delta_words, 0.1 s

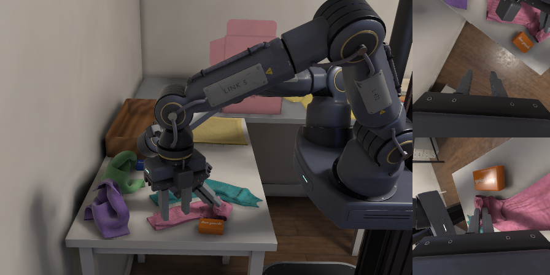R 41 565 814, 70 71 -12, -69 71 12, 5. L -48 461 634, 0 100 0, 87 0 49, 35. Base. Camera 1371, 1 42 91, 100 -3 0

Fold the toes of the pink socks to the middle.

R right 0 tipaway 0 open 6 L right 0 tipaway 0 B500500500
